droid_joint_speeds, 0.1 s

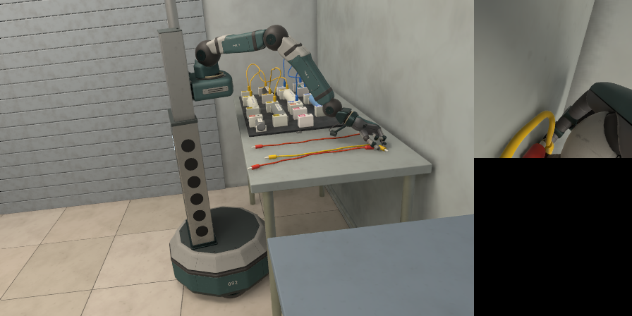R joints 43 75 72 -28 -72, 591 -540 812, 5 -84 -54, 99 11 -7, 3, tips 15 34 123, 16 60 125, 6 44 65. Torso joints 686. Base. Camera -179 -1699 1371, 17 91 -39, 97 -22 -10

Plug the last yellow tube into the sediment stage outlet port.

[0.00, -0.02, 0.03, 0.00, 0.00, 0.99, 0.000, 0.011, -0.009, 0.000, -0.012, -0.009, 0.000, 0.000, 0.000, 0.000, 0.000, 0.000, 0.00]
